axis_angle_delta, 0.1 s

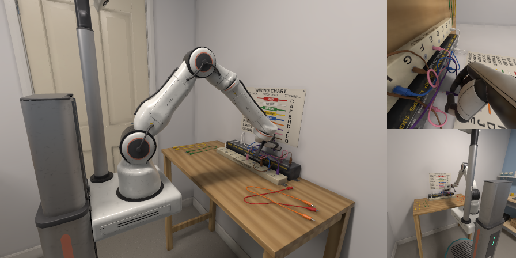R 818 -7 121, 83 -14 -54, 18 98 1, 0, tips 24 52 155, 26 80 157, 9 64 89, -15 61 80, -31 59 72. Base. Camera -81 -642 472, 48 84 -24, 87 -50 1

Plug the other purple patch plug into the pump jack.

position: 0.3 0.1 -0.6; rotation: -1.00 0.08 -0.01 0.5; thumb: 0.0 0.5 -0.2; index: 0.1 -0.4 -0.2; middle: 0.0 0.0 0.1; ring: 0.0 -0.1 0.1; little: 0.1 -0.1 0.1
base: 0.0 0.0 0.0
